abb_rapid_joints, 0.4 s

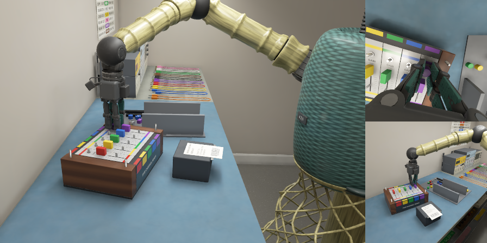R joints 118 22 57 88 -62 -72 73, 816 -42 117, 0 0 -100, -33 -94 0, 15. Torso joints 572. Base. Camera 708 902 511, -11 -92 -38, -99 10 4
MoveAbsJ [118.1,22.4,57.0,87.8,-61.8,-71.7,72.5], vmax, fine, tool0;
g_MoveTo 15.2;
Set_torso [572.3];
Set_base [0.0,0.0,0.0];

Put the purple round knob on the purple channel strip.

MoveAbsJ [118.3,22.3,57.0,87.8,-61.7,-71.8,72.5], vmax, fine, tool0;
g_MoveTo 30.2;
